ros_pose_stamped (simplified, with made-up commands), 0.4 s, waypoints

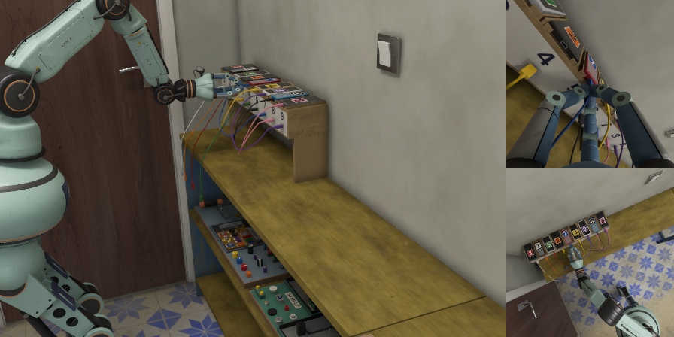R 679 154 1002, 99 -15 -6, -10 -87 48, 0, tips 0 -8 148, 5 2 147, -7 5 148. Base. Camera -35 -1595 1460, 37 85 -37, 91 -41 -5
pose: {position: {x: 0.6794, y: 0.1537, z: 1.0023}, orientation: {x: 0.715, y: 0.130, z: 0.650, w: 0.220}}
gripper: {position: 0.0000}
thumb: {thumb_x: 0.0000, thumb_y: -0.0075, thumb_z: 0.1478}
index: {index_x: 0.0051, index_y: 0.0021, index_z: 0.1469}
middle: {middle_x: -0.0073, middle_y: 0.0049, middle_z: 0.1484}
base: {forward: 0.0000, left: 0.0000, turn_left: 0.000}

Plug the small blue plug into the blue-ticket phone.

pose: {position: {x: 0.6799, y: 0.1532, z: 1.0016}, orientation: {x: 0.716, y: 0.130, z: 0.650, w: 0.220}}
gripper: {position: 0.0173}
thumb: {thumb_x: 0.0000, thumb_y: -0.0184, thumb_z: 0.1465}
index: {index_x: 0.0159, index_y: 0.0091, index_z: 0.1462}
middle: {middle_x: -0.0159, middle_y: 0.0089, middle_z: 0.1466}
base: {forward: 0.0002, left: -0.0002, turn_left: 0.000}
